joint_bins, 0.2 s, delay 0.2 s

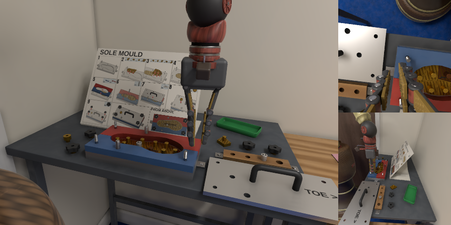R joints 28 8 39 100 -1 33 -33, 464 -234 100, 0 -2 -100, -10 100 -2, 15. Torso joints 246. Camera 17 -252 320, 92 19 -35, 21 -98 3

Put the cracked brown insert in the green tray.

112 128 131 131 128 122 205 29 128
